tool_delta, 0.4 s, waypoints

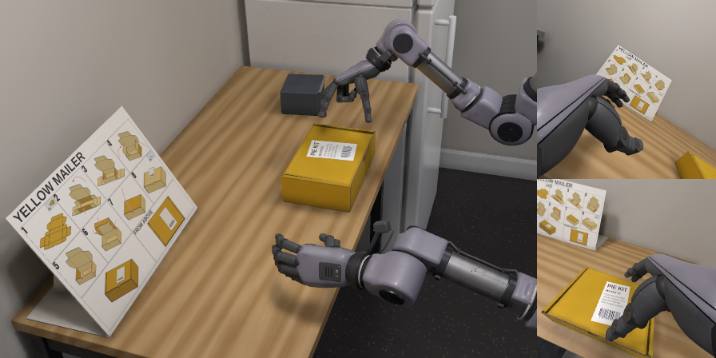R 133 797 1407, -15 91 -39, -94 0 35, 96, tips 15 -10 124, 26 102 125, 5 103 126, -11 40 66, -27 37 60. L 10 818 974, -30 31 90, 95 15 26, 72, tips 15 -3 124, 25 -91 125, 5 -90 125, -15 -91 122, -37 -89 109. Base. Camera 1809, -4 57 82, 100 7 0

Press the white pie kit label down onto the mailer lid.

R448459459501500500500t500498500i500503499m500502500r500500500l500500500 L500501500500500500501t499500500i500500500m500500500r500500500l499499499 B500500500
